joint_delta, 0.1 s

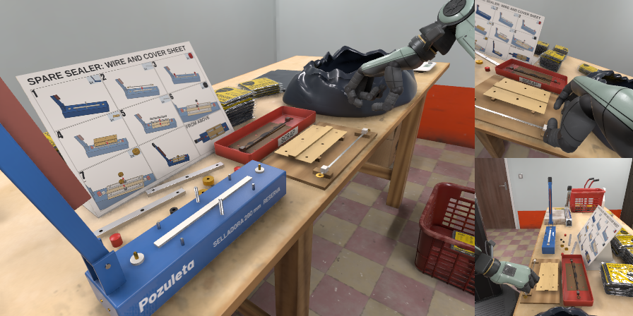R joints -17 17 99 39 -92 -25, 525 304 79, -26 22 -94, 52 85 5, 12, tips 22 34 129, 23 77 130, 8 52 89, -13 48 80. Torso joints 632. Base. Camera -239 406 352, 83 28 -48, 27 -96 -9

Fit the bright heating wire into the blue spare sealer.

R508491490507512485501t500501500i500501500m500500500r500500500 B500500500
